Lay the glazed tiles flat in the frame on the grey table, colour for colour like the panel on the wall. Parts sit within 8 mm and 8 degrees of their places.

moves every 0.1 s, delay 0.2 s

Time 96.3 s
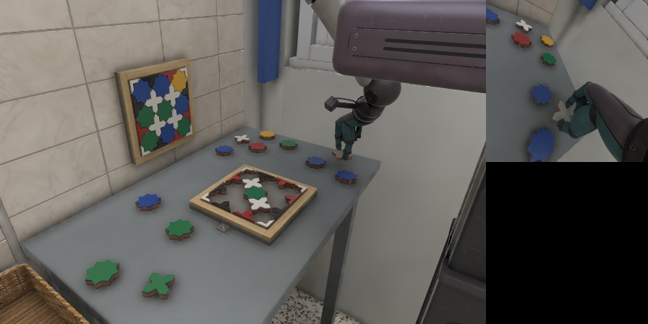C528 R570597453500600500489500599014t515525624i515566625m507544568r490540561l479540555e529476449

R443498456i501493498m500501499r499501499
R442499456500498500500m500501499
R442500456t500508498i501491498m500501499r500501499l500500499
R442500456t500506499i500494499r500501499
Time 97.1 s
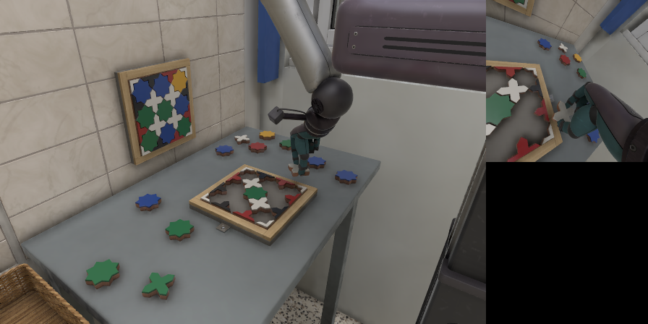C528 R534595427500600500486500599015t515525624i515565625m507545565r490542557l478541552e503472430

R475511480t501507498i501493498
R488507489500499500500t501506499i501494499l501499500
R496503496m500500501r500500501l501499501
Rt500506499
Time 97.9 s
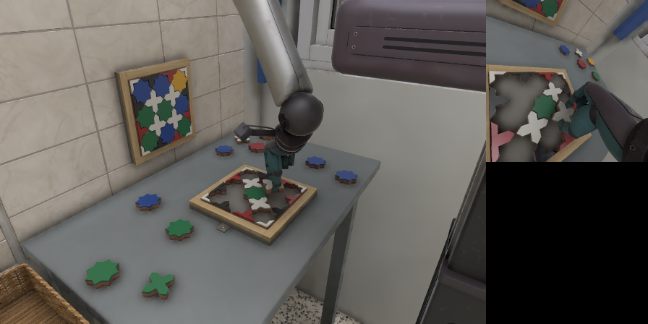C528 R519598415500600500484500599015t515525624i515566626m507545565r490542558l479541552e495472420

R502499501
hold
hold
R501500501
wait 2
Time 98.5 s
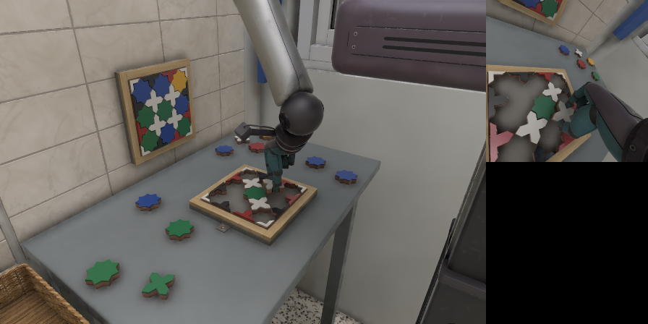C528 R519598415500600500484500599015t515525624i515566626m507545565r490542558l479541552e495472420

hold
R501504500
R502508499
R502512499
R501513500
R501512500
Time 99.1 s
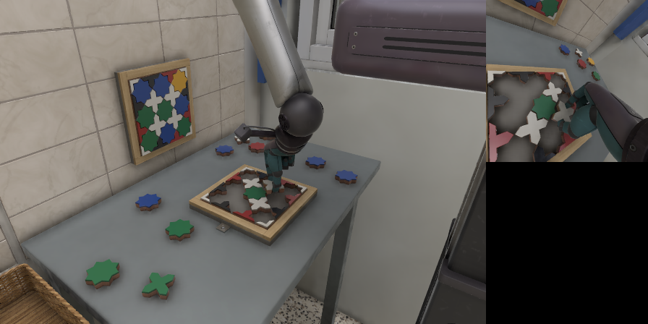C528 R519599415500600500484500599015t515525624i515566626m507545565r490542558l479541552e495473420

R501509500
hold
hold
hold
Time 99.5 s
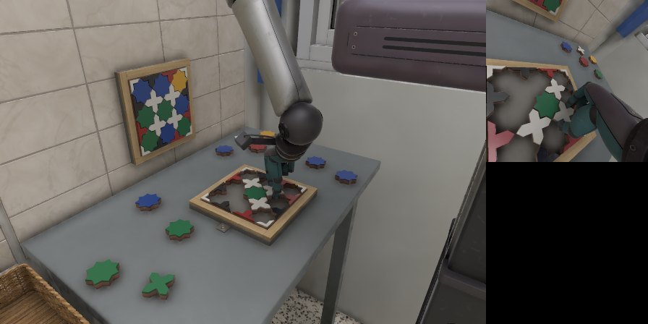C528 R520603415500600500484500599015t515525624i515566626m507545565r490542558l479541552e495477420

hold
Rt500503499i500497499
Rt500501500i500500501
Rt500498500i500502500
Rt500496500i500504500
Rt500490500i500511499m500500502r500500502l500500502
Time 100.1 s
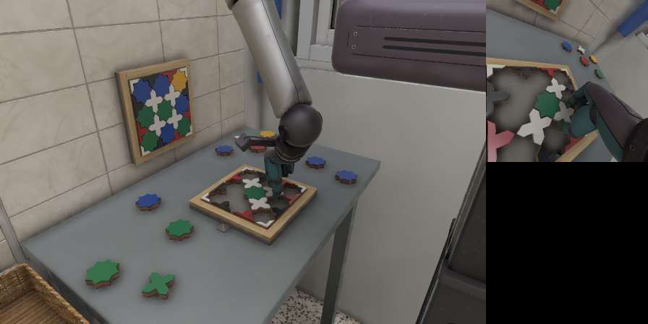C528 R520604415500600500484500599016t515524624i515567626m507545565r490542558l479541552e495478420

Ri500512499m500499505r500500503l500500503
Rt500497500i500506499m500500506r500500504l500499503
Ri500501500m499500506r499500503l500500503
R501493500m499500505l500500502
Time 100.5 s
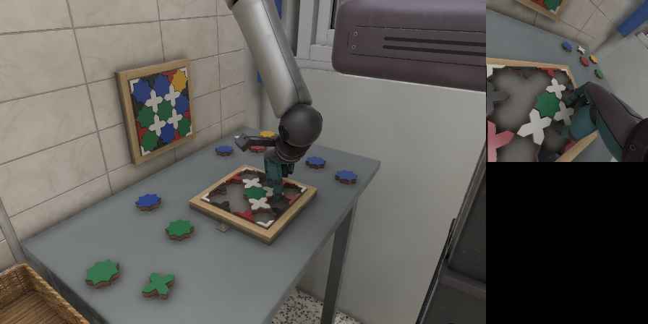C528 R519604415500600500484500599030t515516624i515577625m507544568r490542560l478541555e495478420

R501480500i500499500r500500502l500500502
R499473508r500500502
R497474523
R494481541500499500500r500499501l500499501
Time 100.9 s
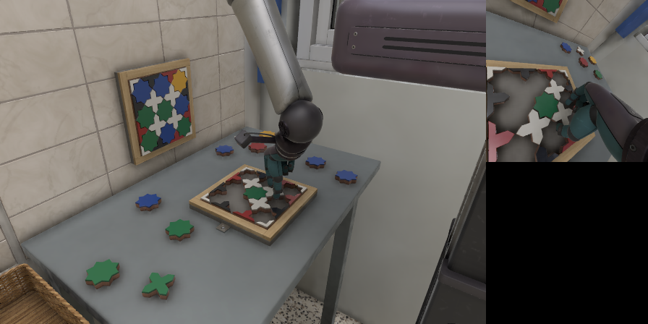C528 R519601415500600500484500599028t515517624i515577625m506544574r490542563l478541557e495476420

R491489555500498500500r500499501
R490494565500498500500
R489498569500497500500r500499501l501500501
R488498570
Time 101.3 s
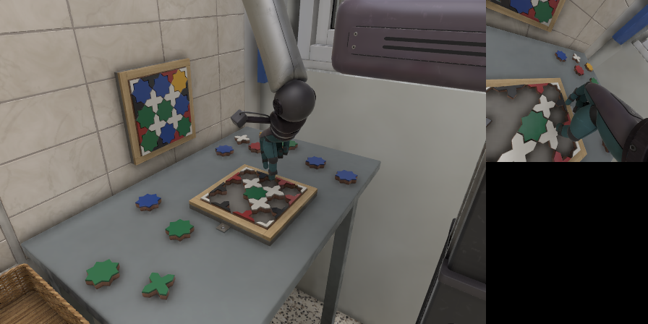C528 R517595427500600500483500599028t515517624i515576625m506544574r490541565l478540559e498465423

R488499570500497500500r500499501l501500501
R488498571
R489499571500497500500
R488498571
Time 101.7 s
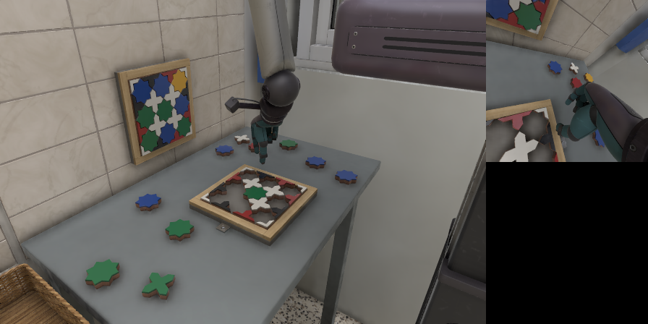C528 R512595449500600500481501598028t515517624i515576625m506544574r490540566l479539560e505458430

R488499570501497500500
R488499570
R488499570501497500500
R488500569
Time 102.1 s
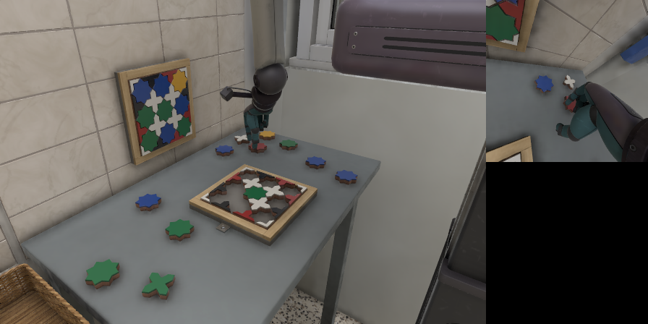C528 R508595471500600500478500598028t515517624i515576625m506544574r490540566l479539560e511456435

R489503569500497500500
R490511561
R492521547500498500500
R495523531
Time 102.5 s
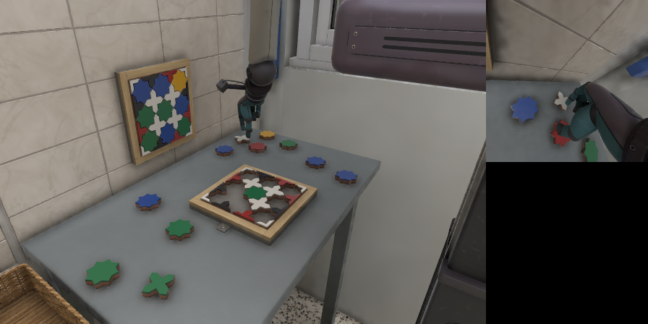C528 R503596493500600500475501597028t515517624i515576625m506544574r490540566l479539560e516460440

R498517516501499501500
hold
hold
R500501499
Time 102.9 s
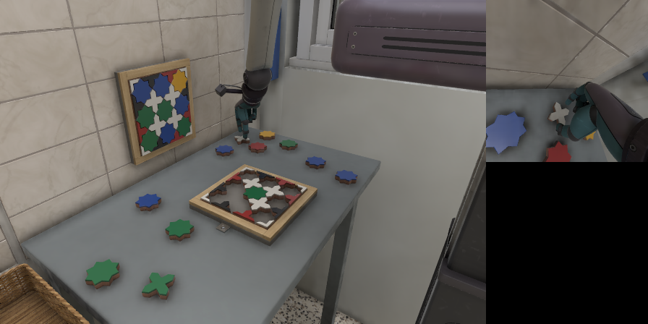C528 R501602503500600499474501596028t515517624i515576625m506544574r490540566l479539560e519469443

hold
R500500499
R500504499t500505500i500496500
R500511499
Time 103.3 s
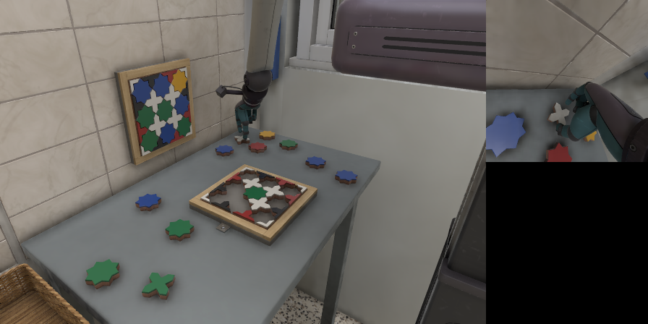C528 R501603503500600500474500596028t515517624i515576625m506544574r490540566l479539560e519470444

R499515498i500496500
R499512498t500504500i499496500
hold
Rt500504500i500496500
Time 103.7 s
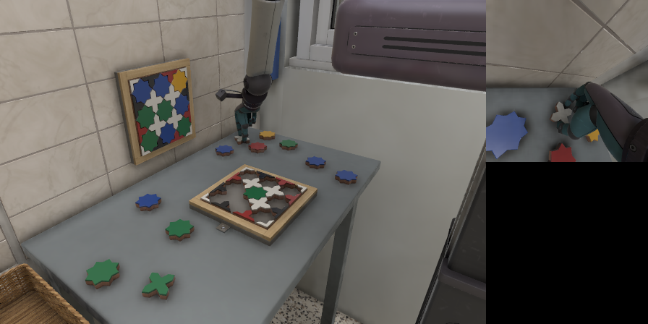C528 R501606503500600500474500596021t515522624i515573625m506544574r490540566l479539560e519473443

Rt500504500i500496500
Rt500504500i500496500
Rt500501500i500495500
Rt500504499i500496499
R501494499t500509498i501491498m500500497r500500497l500500498
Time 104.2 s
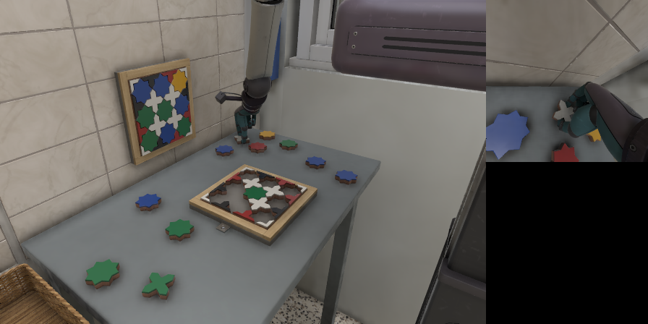C528 R501607503500600500474500596015t515526624i515569626m506544574r490540566l479539560e519475443

R501483499t501515496i502487496
R500472494t501514496m500500497r500500497l501500497
R500464483500501500500t502514496i502486496m500500497r500500497
R499467465500502500500m500500497l501501498
R498476449m500500497r500500497l500500498
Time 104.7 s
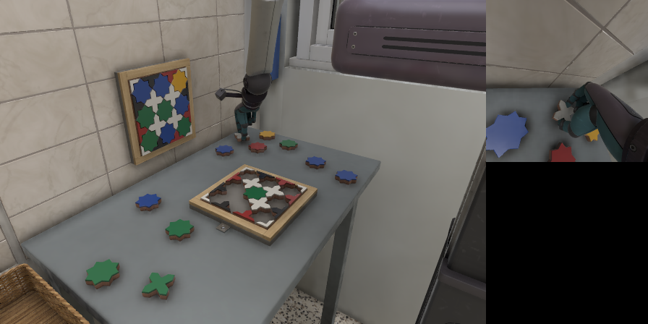C528 R501603503500600500474500596013t515528624i515567625m506544571r490540563l479539557e519471443

R497487437500502499500t501513497m500500497l500500498
R497495431500502499500m500500497r500501497l500500498
R497498428500503500500
R498499427m500500497r500501498l500501498
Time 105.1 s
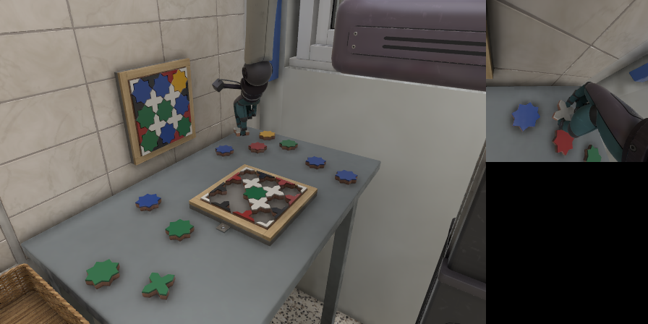C528 R500595490500600500475500597013t515528624i515567625m506544567r490540560l479540555e513460438

R498499427499503500500
R498499427m500501498r500501498l500501498
R497499427500502500500
R498500427500502500500
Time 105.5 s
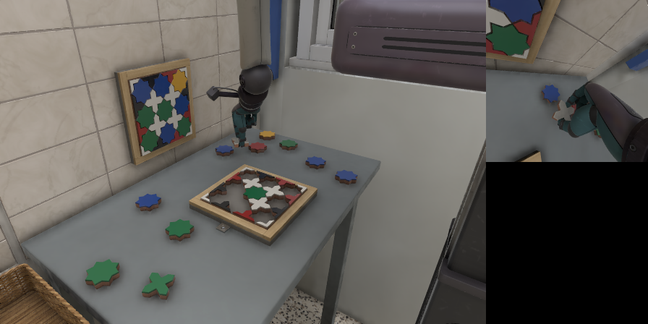C528 R499595467500600500478500598013t515528624i515567625m506544564r490541558l478541552e504457428

R498500427500502500500r499502499l500501499
R498500428500503499500
R498499428
R498499428500503500500
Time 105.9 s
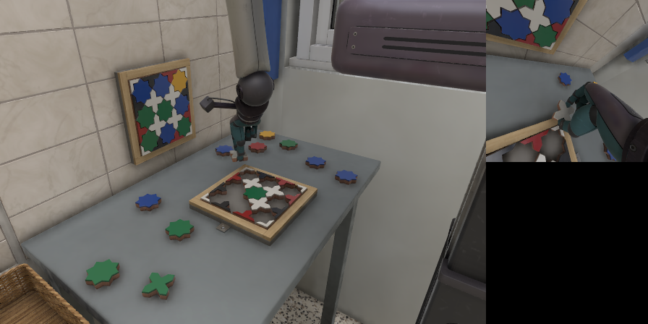C528 R499595445499600500481500598013t515528624i515567625m506545563r490542556l478542551e496457418

R499503434
R499509444499502500500
R500512459
hold
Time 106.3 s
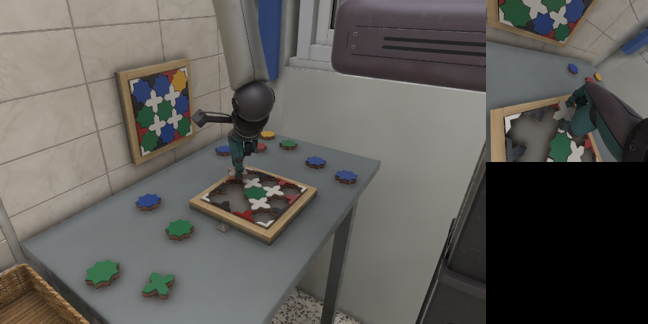C528 R498595422500600501483499599013t515528624i515567625m506545563r490543556l478542551e489459405

R501505489
hold
hold
hold
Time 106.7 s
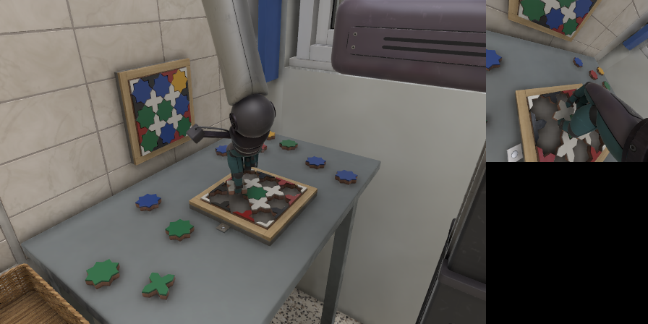C528 R498598412500600500484500599013t515528624i515567625m506545563r490543556l478542551e486463399

R501504499
R501508499500499500500
R501512499
R501514499
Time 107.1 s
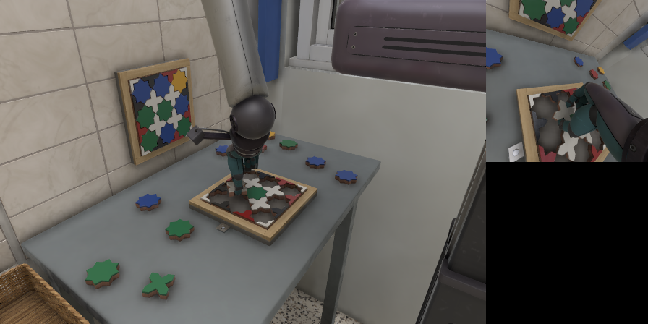C528 R498599412500600500484500599013t515528624i515567625m506545563r490543556l478542551e486463399

R502512500
R502509500
hold
R501502500
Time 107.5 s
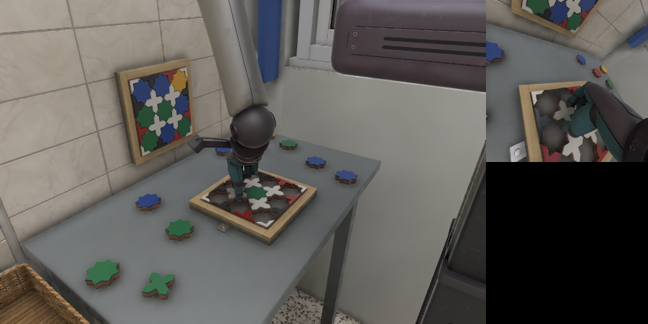C528 R498603411500600500484500599013t515528624i515567625m506545563r490543556l478542551e485467399

hold
hold
Rt500510498i501490498
Rt500504499i500497499
Rt500499500i500501500
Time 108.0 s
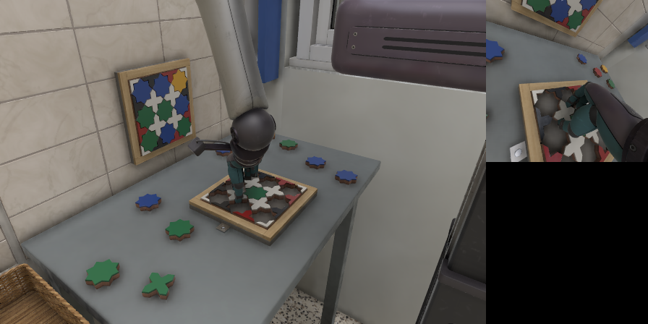C528 R498604411500600500484500599013t515528624i515567625m506545563r490543556l478542551e485469399

Rt500497500i500503500
Rt500495500i500505500
Rt500481500i500518500m500499505r500498504l501498503
Rt500478499i500516500m500500506r500499504l501497505
Rt500482499m500500506r500498507l501498506
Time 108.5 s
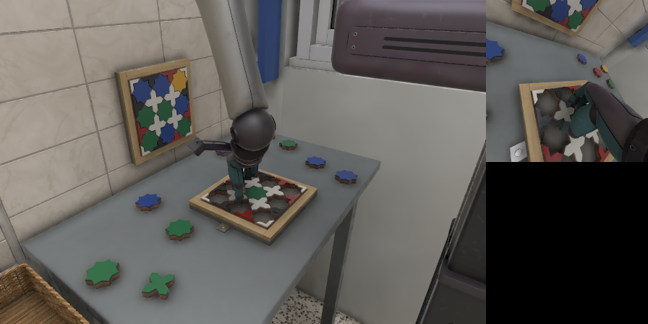C528 R498604411500600500484500599018t515525624i515570625m506545563r490543556l478542551e485469399

Rt500495500i500503500m500500506r500500504
Rt500502500m500499505r500500503l500500504
R501497500m500499504r500500502l500500502
R501487500t500503500r500500502
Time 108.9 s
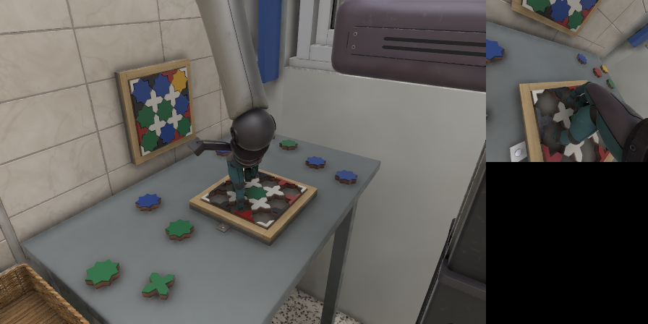C528 R498604411500600500484500599046t515504624i515586625m506544570r490541562l478539557e485469399

R500475499500499500500r500500502l501500501
R491472492500496500500
R480476482500492500500r500499501
R468485472500488500500
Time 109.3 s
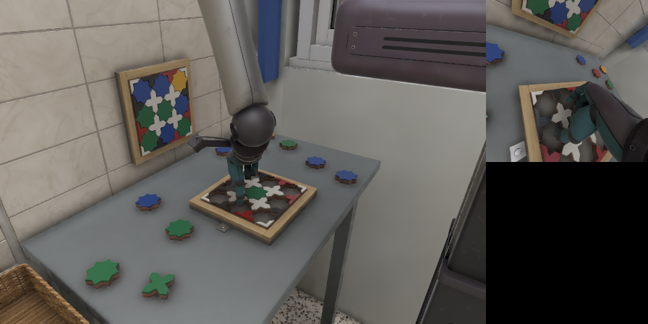C528 R498601411500600500483500599042t515508624i515586625m506543574r490541565l478539559e485466399

R460492465500486500500r500499501
R455497462500485501500
R454499461500484501500
R453503460500484501500
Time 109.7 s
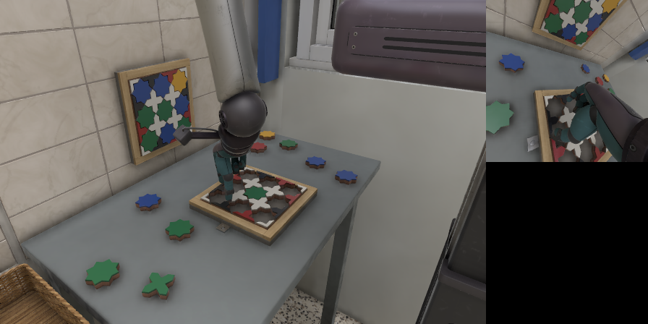C528 R489595404500600500473500596042t515508624i515586625m506543574r490540566l479539559e484459392

R455507461500484500500
R463516468500486500500
R474522477500488500500
R485520487500492500500
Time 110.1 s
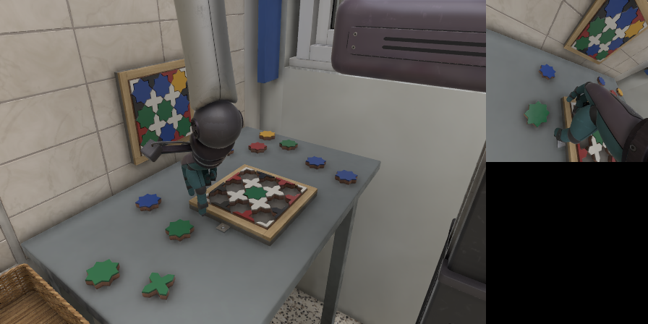C528 R475596391500600500457500590042t515508624i515586625m506543574r490540566l479539559e482458382

hold
R498504498500498501500
hold
hold
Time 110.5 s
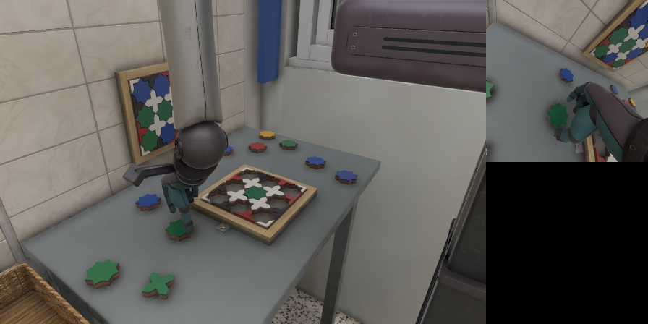C528 R468602385501600500448500585042t515508624i515586625m506543574r490540566l479539559e481464377

hold
R502508500t500505500i500495500
R502515500
R502515500t500505500i500495500
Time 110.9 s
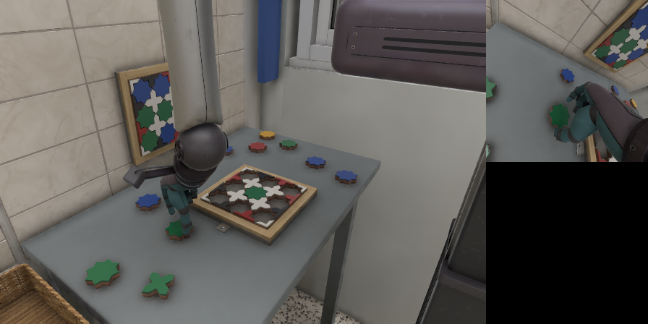C528 R468602385500600500447500585042t515508624i515586625m506543574r490540566l479539559e481464377

R501510500t500504500i500495500
Rt500504500i500495500
Ri500495500
Rt500503500i500495500
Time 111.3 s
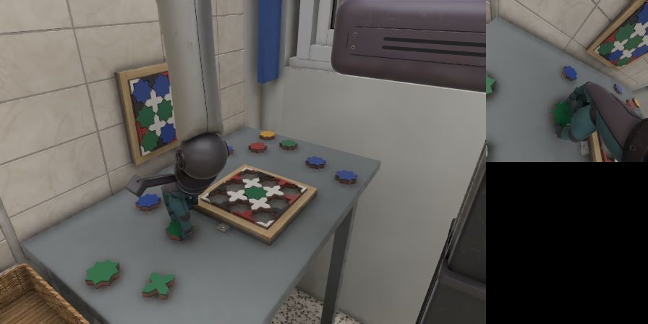C528 R468606385500600500447500585033t515514624i515580625m506543574r490540566l479539559e481468377

Rt500504500i500495500
Rt500503500i500497500
R501498500t501508499i501492499m500500498r500501498l500500498
R501488500t501514498i501487497m500500497r500500497
R503477500t501514498i501486497m500500497r500500497l501500497
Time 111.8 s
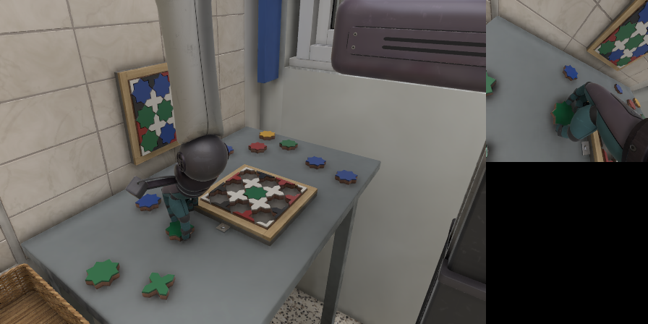C528 R468607385500600500447500585028t515516624i515576626m506543574r490540566l479539559e481469377

R512468502t501516498i502485497m500500497r500500497
R526466503m500500497r500500497l501501498
R543474505m500500497r500500497l500500498
R556484507500501500500m500500497r500500497l500500498
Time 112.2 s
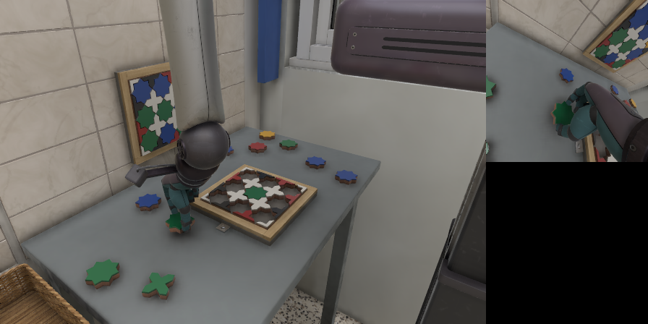C528 R469600385500600500447500585026t515517624i515574625m506543570r490540562l479539556e481464377

R565493508
R569497509m500500497r500501497l500501498
R570499509
R569500508
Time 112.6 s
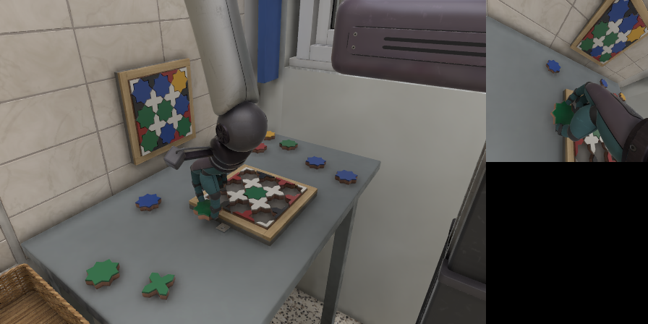C528 R486595388500600500448500585026t515517624i516574625m506543567r490540559l479540554e482460380

R561505507m500501498r500501498l500501498
R549509505
R532509504
R518505502m500501499r499502499
